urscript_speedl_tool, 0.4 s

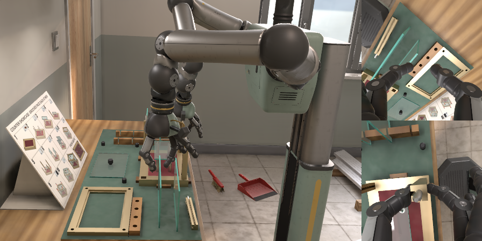R 27 521 1437, -2 92 38, 100 0 4, 12, tips 0 -16 145, 23 77 145, 0 13 146, -23 78 145. L -33 437 937, 0 100 1, -79 0 -62, 26, tips 0 23 145, 23 -102 129, 0 -21 146, -23 -99 132. Base. Camera 656, 2 32 95, 100 -5 0

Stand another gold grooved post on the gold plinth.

speedl(in_tool([0.000, 0.000, 0.002, 0.00, 0.00, 0.00]), a=5) # right
rq_move(211) # right
set_thumb([0.000, -0.063, 0.022]) # right
set_index([0.000, 0.007, -0.002]) # right
set_middle([0.000, 0.082, 0.034]) # right
set_ring([0.000, 0.006, -0.002]) # right
speedl(in_tool([0.000, 0.000, 0.000, 0.00, 0.00, 0.00]), a=5) # left
rq_move(203) # left
set_thumb([0.000, 0.000, 0.000]) # left
set_index([0.000, 0.000, 0.000]) # left
set_middle([0.000, 0.000, 0.000]) # left
set_ring([0.000, 0.000, 0.000]) # left
set_base([0.000, 0.000, 0.000])
